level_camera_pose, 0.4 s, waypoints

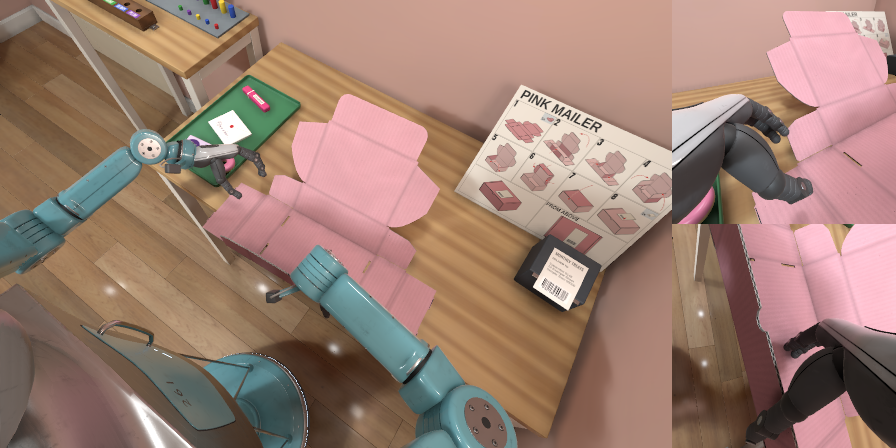R -5 719 211, 13 95 -30, -2 30 95, 96, tips 15 -12 123, 21 105 125, 4 105 126. L -192 693 461, 55 75 -37, -66 12 -74, 63, tips 15 -8 124, 21 -85 125, 4 -86 125. Base. Camera 1553, 2 89 45, 100 -2 0
R499680303513595470498530595096t500500500i500500500m500500500 L452673365555575463434512426063t500500500i500500500m500500500 B500500500

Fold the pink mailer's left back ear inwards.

R499682302513594468497532595096t499500500i500501499m501511498 L459678372560571464448500415063
